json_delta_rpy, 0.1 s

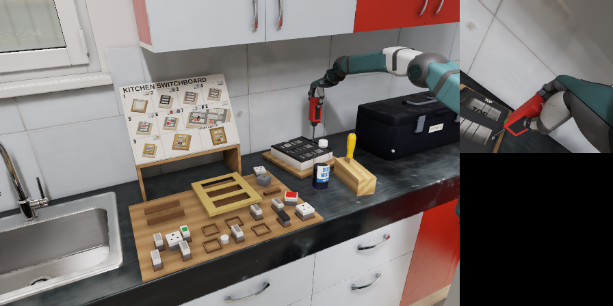R 9 -816 262, -2 -19 -98, -8 -98 19, 37, tips 14 21 124, 20 73 125, 3 72 125. Base. Camera 871 258 652, -34 -84 -42, -92 40 -6

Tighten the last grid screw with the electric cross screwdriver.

{"arm": {"grip": 0.22}}
